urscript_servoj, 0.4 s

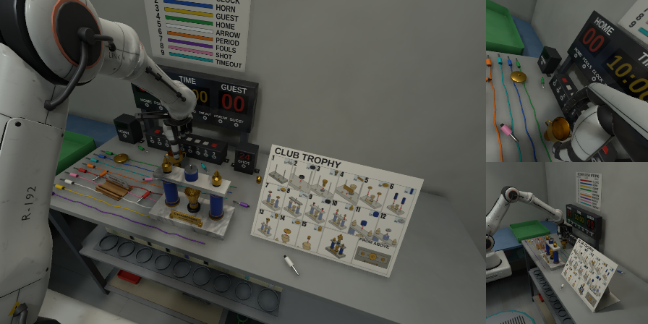R joints -8 34 93 33 29 -67, 733 173 107, -1 0 -100, 82 57 -1, 71, tips 21 20 177, 33 113 178, 9 113 178, -14 57 94, -30 55 85. Torso joints 574. Base. Camera 92 -240 634, 77 16 -62, 26 -96 8
servoj([-0.1373, 0.5935, 1.6228, 0.5758, 0.5022, -1.1726])
rq_move(122)
set_thumb([0.021, 0.020, 0.177])
set_index([0.033, 0.113, 0.178])
set_middle([0.009, 0.113, 0.178])
set_ring([-0.014, 0.057, 0.094])
set_little([-0.030, 0.055, 0.085])
set_torso([0.574])
set_base([0.000, 0.000, 0.0000])

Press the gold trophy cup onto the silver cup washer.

servoj([-0.1369, 0.6429, 1.6362, 0.6941, 0.4470, -1.2698])
rq_move(121)
set_index([0.033, 0.112, 0.178])
set_ring([-0.014, 0.057, 0.093])
set_little([-0.030, 0.055, 0.084])
